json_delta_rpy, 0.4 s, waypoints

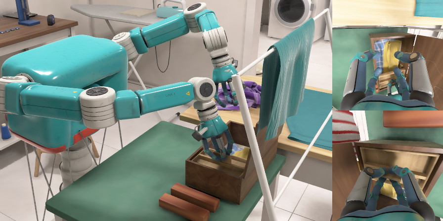R 630 -13 104, 36 0 -93, -65 71 -26, 9, tips 0 -11 122, 11 0 123, 0 11 122, -11 0 122. L 566 195 187, 35 -2 -94, 68 70 24, 44, tips 0 29 123, 29 0 123, 0 -29 123, -29 0 123. Base. Camera 1025 -934 737, -48 76 -44, 85 53 -1

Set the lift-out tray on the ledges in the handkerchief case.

{"right": {"position": {"x": -0.8, "y": -0.2, "z": -24.9}, "grip": 0.00, "thumb": {"thumb_x": 0.0, "thumb_y": 18.0, "thumb_z": -12.0}, "index": {"index_x": -29.0, "index_y": 1.0, "index_z": -21.0}, "middle": {"middle_x": 0.0, "middle_y": -29.0, "middle_z": -22.0}, "ring": {"ring_x": 28.9, "ring_y": 1.0, "ring_z": -22.9}}, "left": {"position": {"x": -0.1, "y": 0.1, "z": 0.1}, "rotation": {"roll": 0.7, "pitch": -0.3, "yaw": 0.5}, "grip": 0.36, "thumb": {"thumb_x": 0.0, "thumb_y": 0.7, "thumb_z": 0.0}, "index": {"index_x": 0.5, "index_y": 0.0, "index_z": 0.0}, "middle": {"middle_x": 0.0, "middle_y": 0.1, "middle_z": 0.1}, "ring": {"ring_x": 0.1, "ring_y": 0.0, "ring_z": 0.1}}}
